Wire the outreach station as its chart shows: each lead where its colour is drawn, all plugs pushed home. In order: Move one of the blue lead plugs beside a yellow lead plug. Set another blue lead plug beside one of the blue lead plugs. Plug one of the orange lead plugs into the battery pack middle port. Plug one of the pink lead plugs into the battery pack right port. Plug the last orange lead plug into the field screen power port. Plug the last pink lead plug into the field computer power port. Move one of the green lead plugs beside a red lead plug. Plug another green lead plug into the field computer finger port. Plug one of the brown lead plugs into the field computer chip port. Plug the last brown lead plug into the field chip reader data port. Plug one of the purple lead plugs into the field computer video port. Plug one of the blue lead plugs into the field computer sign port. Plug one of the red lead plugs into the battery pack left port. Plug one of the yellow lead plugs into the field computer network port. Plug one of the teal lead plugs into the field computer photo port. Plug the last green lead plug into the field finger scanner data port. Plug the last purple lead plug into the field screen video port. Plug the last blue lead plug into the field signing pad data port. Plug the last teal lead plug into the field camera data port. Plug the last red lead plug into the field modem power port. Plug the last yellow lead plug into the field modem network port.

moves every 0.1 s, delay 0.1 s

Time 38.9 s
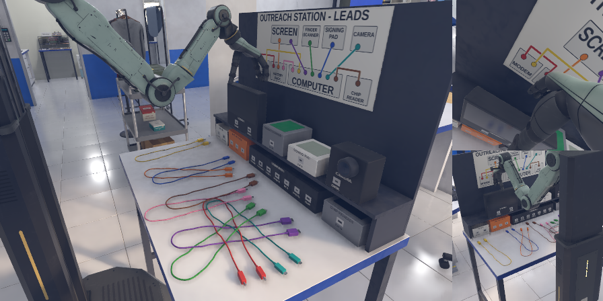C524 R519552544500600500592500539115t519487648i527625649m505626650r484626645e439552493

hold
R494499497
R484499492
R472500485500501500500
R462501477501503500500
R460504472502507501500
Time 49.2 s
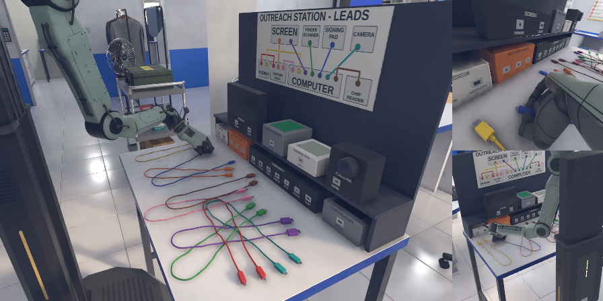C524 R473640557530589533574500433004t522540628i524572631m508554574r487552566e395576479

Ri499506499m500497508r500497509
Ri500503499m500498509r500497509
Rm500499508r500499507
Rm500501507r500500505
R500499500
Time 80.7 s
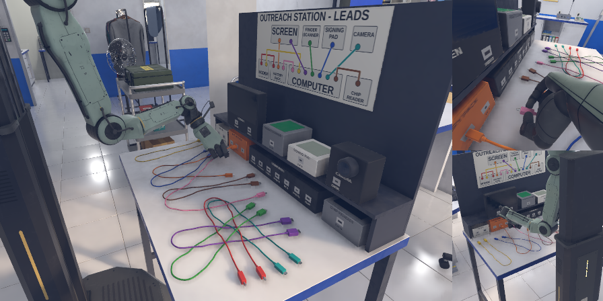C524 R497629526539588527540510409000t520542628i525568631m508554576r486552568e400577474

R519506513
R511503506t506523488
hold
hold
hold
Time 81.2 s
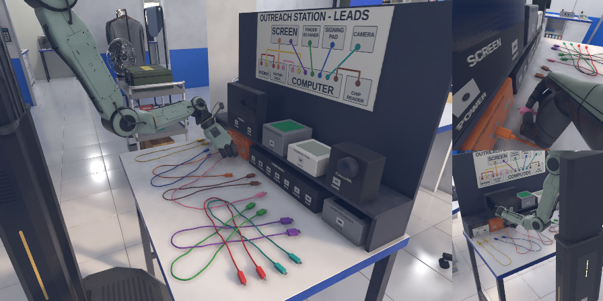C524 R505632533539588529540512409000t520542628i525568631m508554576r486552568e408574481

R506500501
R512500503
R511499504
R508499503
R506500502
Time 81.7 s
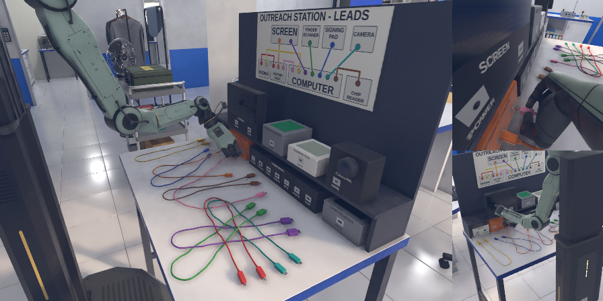C524 R509632534539588529540512409000t520542628i525568631m508554576r486552568e410573483

R505499502
R503499502501500500500
R502500502
hold
R501499501
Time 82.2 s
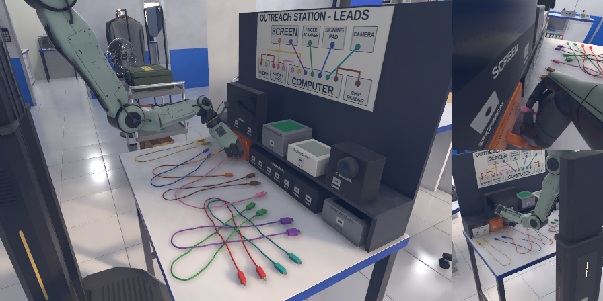C524 R511632535539588529540513409000t521543628i524569631m508554576r486552568e412572484

hold
hold
hold
hold
R502499502
R503498503
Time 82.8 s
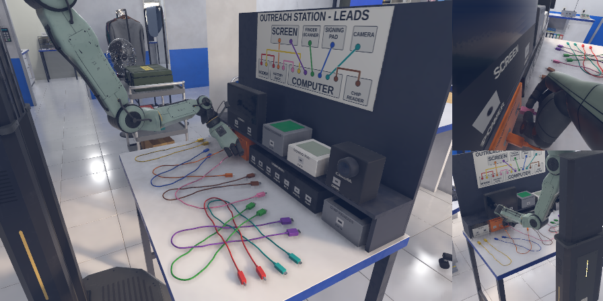C524 R511632535539587529540513409000t521543628i524568631m508554576r486552568e412572484

R504498503
R505498504
R505498504
R506499504
R506499504t507521488i505477484
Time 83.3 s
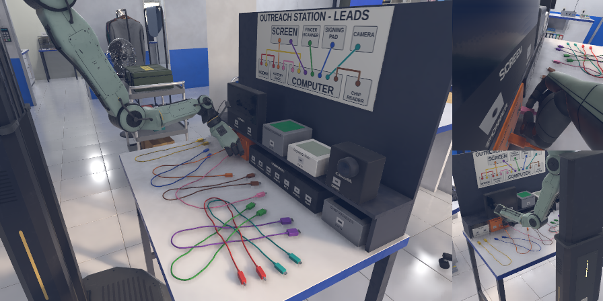C524 R511631535538588529540512409000t520543628i524568631m508554576r486552568e413571485

R507499504
R507500504
hold
R506500504
hold
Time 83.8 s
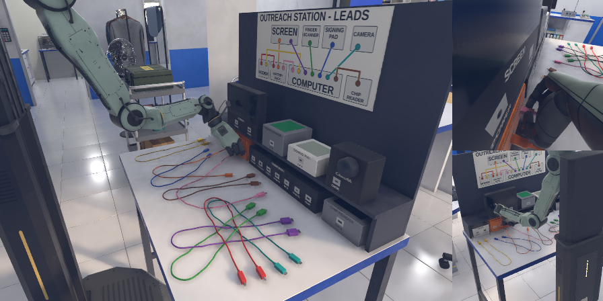C524 R512631536539588529540512409000t521543628i525568631m508554576r486552568e414571486

R504500503
R501499501
hold
R501500501
hold
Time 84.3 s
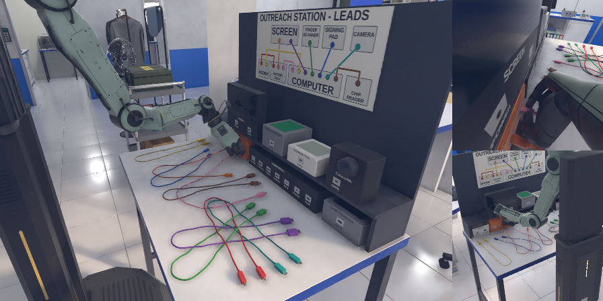C524 R512631536539587529540513409000t521543628i525568631m508554576r486552568e413571485

hold
R502499500501500501500t504511495i502487493
R502499500502500501500t500501500i500499500
R502499500502500501500t500499500i500501500
R501498499
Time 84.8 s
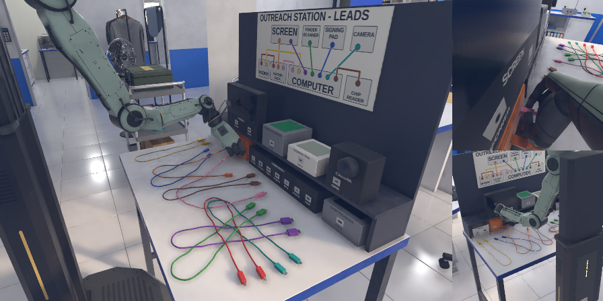C524 R512631536538587531540515410001t521542628i525569632m508554576r486552568e413571485

R498491498t501499500i500501500
R494486495500501500500
R490489489500503500500t500496500i499505500m500499502r500499502
R487495482498505500500t500497500i499505499m500499507r500498506
R484501472496509499500t501499500r500497508
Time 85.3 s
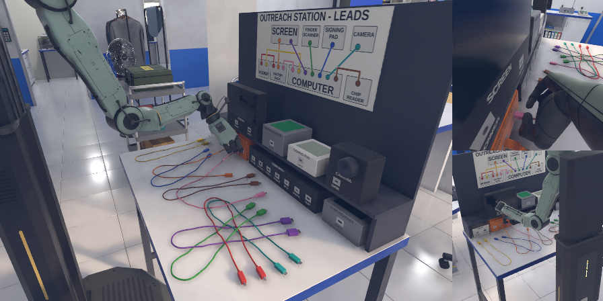C524 R509626532538587530537515408005t521538628i524572632m508553577r487551569e411573482

R481506464495512499500m500500507r500498508
R479507460495513499500m500500507r500499506
R478507458495514499500
R478508458494514500500
R479508460494514501500m499500502
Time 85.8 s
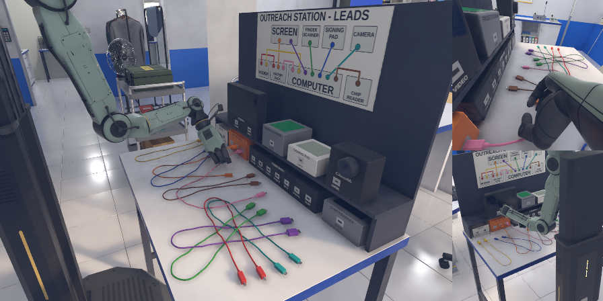C524 R498629510545588512515506401006t522538628i524575631m508553588r487548579e403576474

R484506468496511500500
R489504478497508500500
R494502488
hold
hold
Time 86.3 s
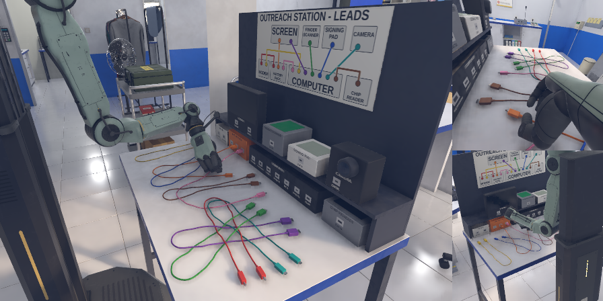C524 R492631497546589501501501400006t522538628i524575631m507552590r487548579e398578469

hold
R507504501
R513508500
R515513500499499500500
R514518500
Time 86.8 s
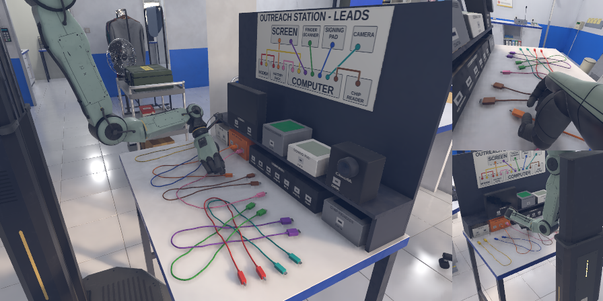C524 R495634497545589500501500400006t522538628i524575631m507552590r487548579e400577471

R509517501500499500500
R502513500
R500506500
R499503500t500499501
hold
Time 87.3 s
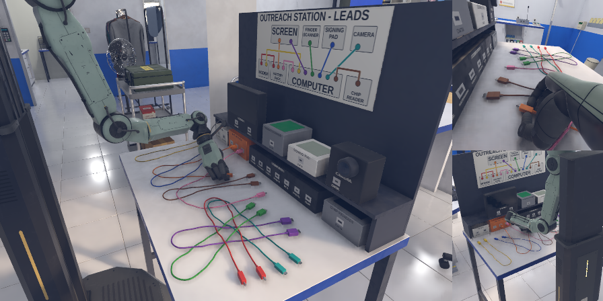C524 R499640498546589501502500400006t523539628i524575630m507552590r487548579e404576473

hold
R500502500t499502501i500497500
Rt499503501i500495500
hold
Rt500503500i501495500
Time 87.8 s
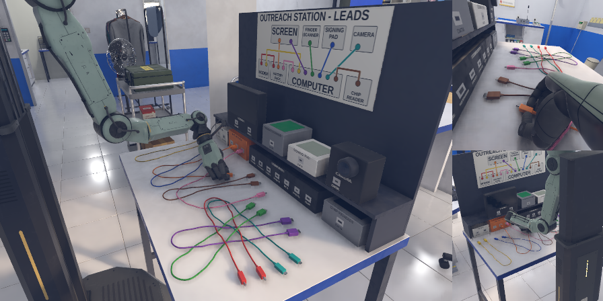C524 R499640498546589501502500400003t523540628i524572631m507552590r487548579e404576473

Rt500498500i500499500
R499500499t501507497i502492496m500500498r500500499
R499493499t502515492i503485491m501500496r500500496
R498485500t502519490i503483489
R496481500t502514493i502487492m500500496r500500496
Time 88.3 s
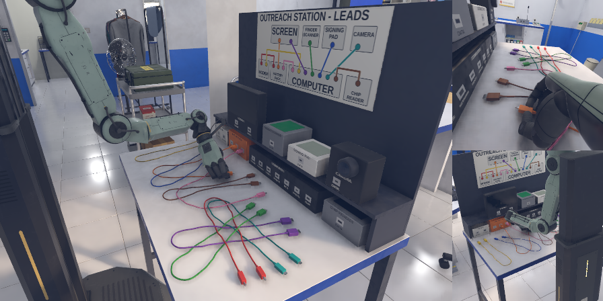C524 R498638497545589501502500400000t523542627i526569630m508552587r487549577e403576473

R495483499t501511496i500489495m500500496r500500497
R498490500m500500496r500500497
R500497500t501510496m500500496r500501497
Ri502490494m500500496r500501497
Rm500500496r500501497
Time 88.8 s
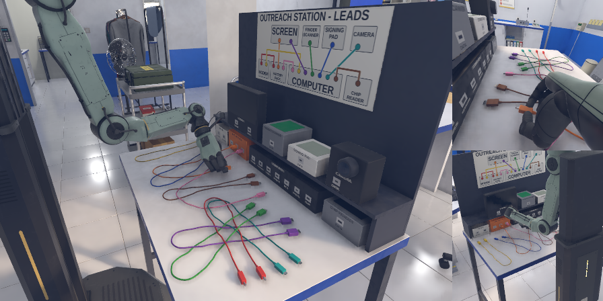C524 R497632497545589501502500400000t522542628i524569631m508553581r487549572e402577472

R500499501t502510496m500500497r500501497
R499495508500498500500m500501497
R498490516500496500500
R497483526500494500500m500501499r500502499
R496477534500491501500
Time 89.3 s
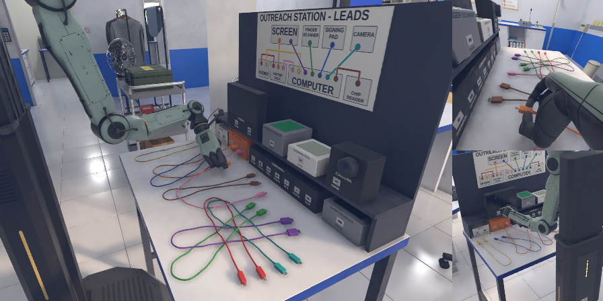C524 R496629502545589502506500400000t522542628i525569631m508554576r487550568e402577473

R496475538499490501500t502511495i501489493
R496475539499490500500t503513494i502487492
R496474539500490500500
R495474538500490501500
R496474539500490501500m500501499r500500499
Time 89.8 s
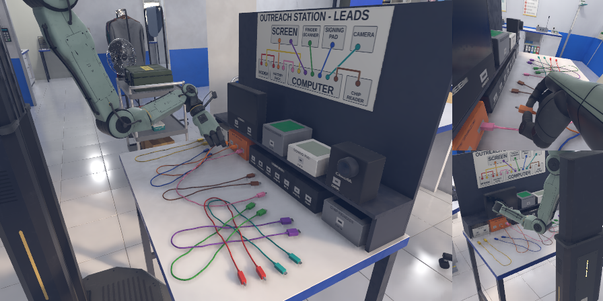C524 R494615524544589510525498403000t522542628i525569631m508554576r486552567e404575480

R497476538500490501500t502510495i502489494
R500480533500492500500t502509496i502490494
R505485527500494500500
R511491519500496500500r500500501
R514496512
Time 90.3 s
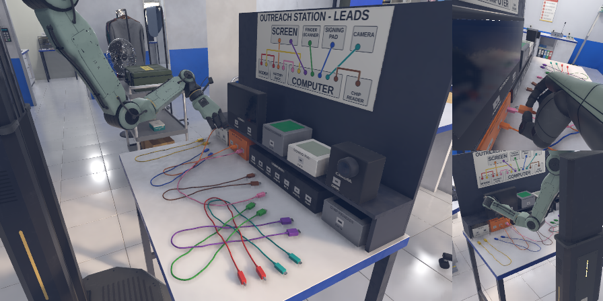C524 R494604543541590515539498408001t523542628i525569631m508555575r487552567e407571490

R510499506
hold
hold
hold
hold
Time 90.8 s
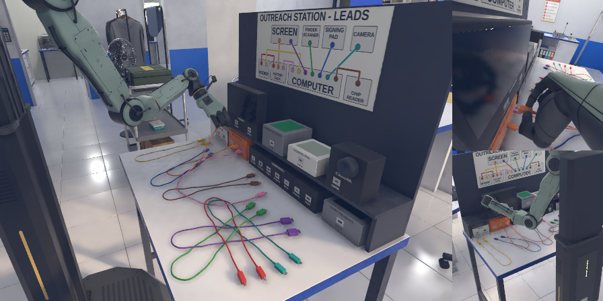C524 R498603545541590516540498408001t523542628i525569631m508555575r486552567e410569493

R505500503500502500500
R509499505500503500500
R509499505
R508500504500501500500
R506500503
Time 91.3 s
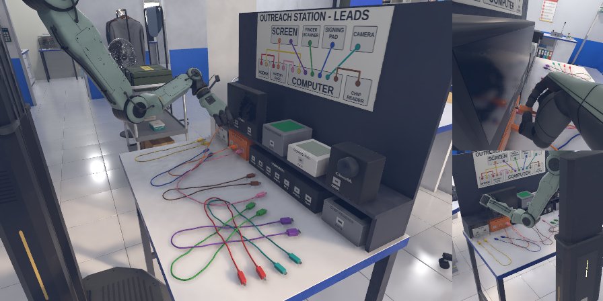C524 R501603547541590514537498407001t523542628i525569631m508555575r486552567e413568496

R505499502
R503499501
R502499502
R503499502t502511495i501489493m500499501
R504499503t503513494i502487492
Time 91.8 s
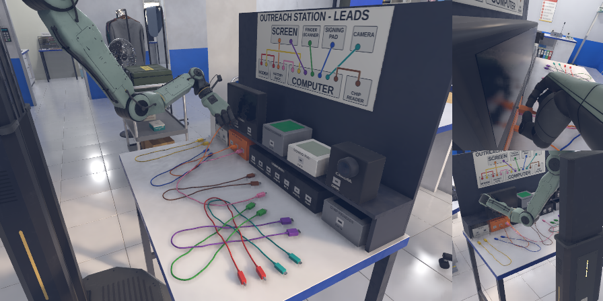C524 R503603548542590514537498407001t523542628i525569631m508555575r486552567e414566498

R504499503t503515493i503485491
R505499503t504518491i504483489
R505499503t504519490i503480487
R505500504t504521488i503478485
R505501503t505521488
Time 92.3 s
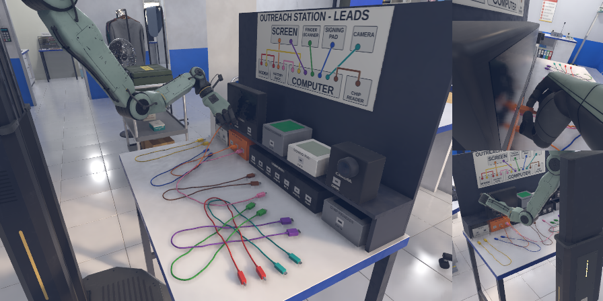C524 R504603548542590514536498407000t522543628i524570631m508554576r486552567e415566499

R506500503
R507501503
hold
R505501504
hold
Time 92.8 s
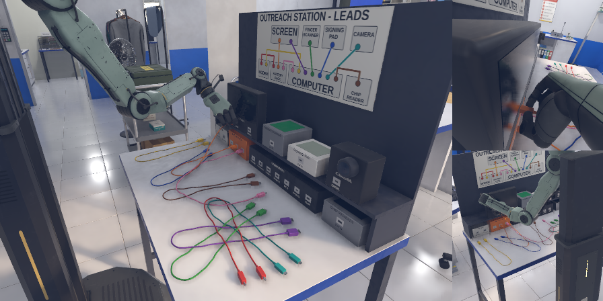C524 R505603549542590514536498407000t522543628i525570631m508554576r486552567e416565499

R502499502
R499499500
hold
R499500500500500501500
Rt505519490i504480487
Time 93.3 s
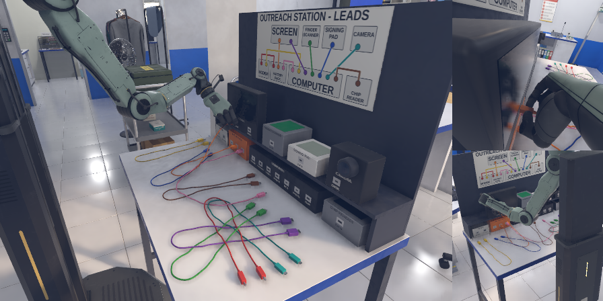C524 R505603549542590514537498407000t522543628i525570631m508554576r486552567e416566499

Rt504515492i503483489m500501499r500500499
Rt503510495i502488493
Rt501504498i501496498m500500499
R500500501t499500500i500501500m500499501r500500501
Rt499499500r500500501
Ri500501500
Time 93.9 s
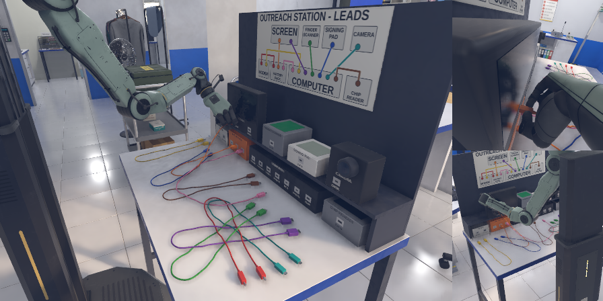C524 R505603549541590515537498407001t522542628i525570631m508554575r487552567e416565499

R500500500t500498500
Rt501496500i500502500
Ri500503500
Rt500498500i500503499
Rm500499504r500498503
Rm500500507r500497507
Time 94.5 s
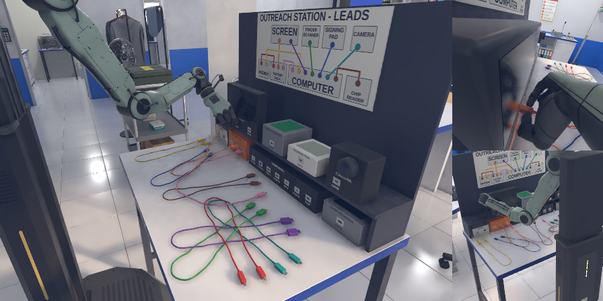C524 R505603549541590515537498407007t523538628i525574631m508554576r486552568e416565499

Ri499500500m500500507r500497508
R499498500m500500507r500498507
R497492498m500499506r500499505
R495487494m500499505
R497492486m500500503r500500502
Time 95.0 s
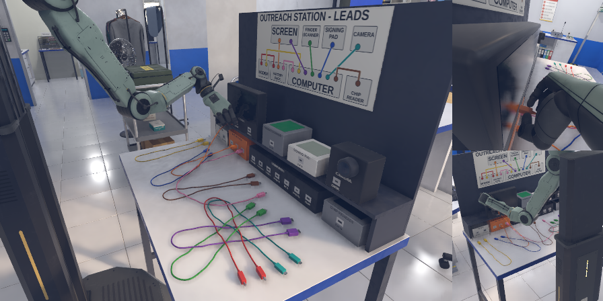C524 R504601549541590515536498407007t522538628i524575630m508553586r487548578e415566499

R502501475500499500500
R507511463
R509516454500499500500
R510519451501499499500
R510519450501499499500
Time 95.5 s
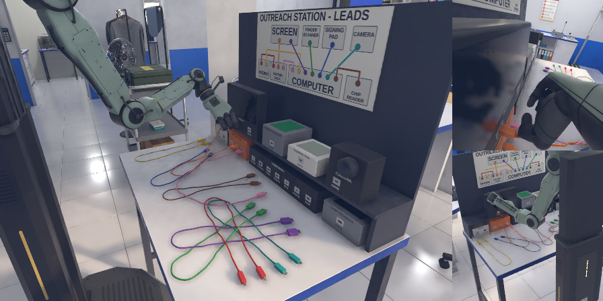C524 R506603532540590515538499408007t522538628i524575630m508552589r487548579e411571487

R510519450500498499500
R510518450
R510519450500499499500
R510519449500499500500
R510519450500499500500
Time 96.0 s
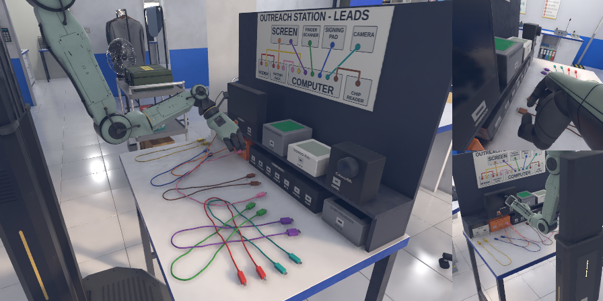C524 R511613507541590518541499409007t522538628i524575631m508552589r487548579e403577471

R510519450500499499500
R510519450500499499500
R510519450500499499500
R510519450
R509518452500499499500
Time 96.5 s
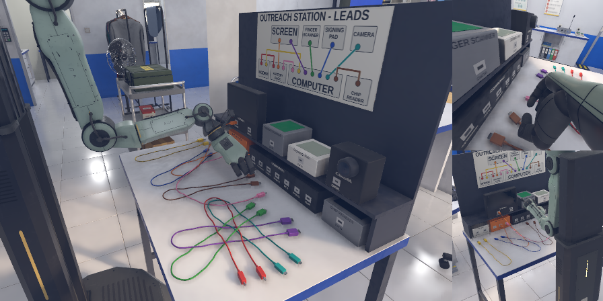C524 R517625476540589520544501410007t522538628i524575631m508552589r487548579e396578462

R508514461
R505510473
R503505486
R501502496
hold
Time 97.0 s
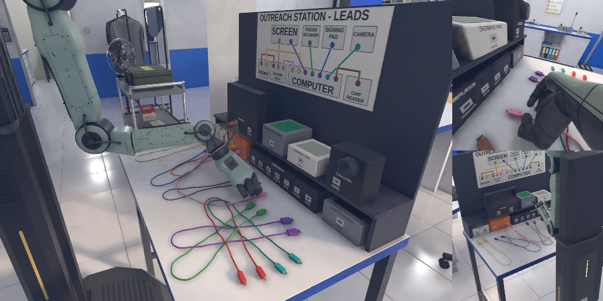C524 R520631458540589521545501411007t522538628i524575631m508552589r487548579e395579459

R500500501
hold
R504503502498500499500
R509506505496500498500
R512508507494500497500
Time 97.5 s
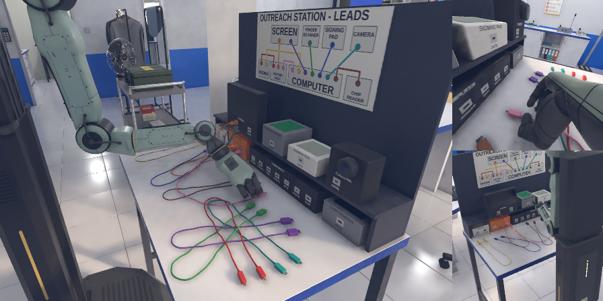C524 R521632458541589520545500410007t522538628i524575631m508552589r487548579e396579459

R513510508494500497500
R509513505496500498500
R504513503
R499508505
R496503507500500499500
